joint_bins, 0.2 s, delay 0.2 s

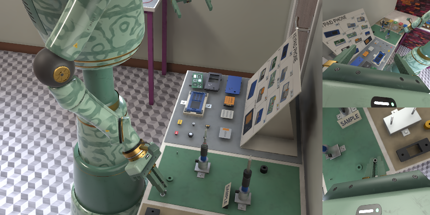R joints -46 8 -2 83 -54 -36 -57, 43 -377 39, 38 -47 -80, -78 -62 0, 8. L joints 27 23 -26 67 129 -102 111, 428 120 306, -14 -90 -41, -97 21 -13, 110. Torso joints 660. Base. Camera -324 -1104 952, 36 71 -61, 89 -45 0

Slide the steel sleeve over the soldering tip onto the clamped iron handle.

115 136 125 162 159 113 99 0 128 128 128 128 128 128 128 255 128 128 128 128
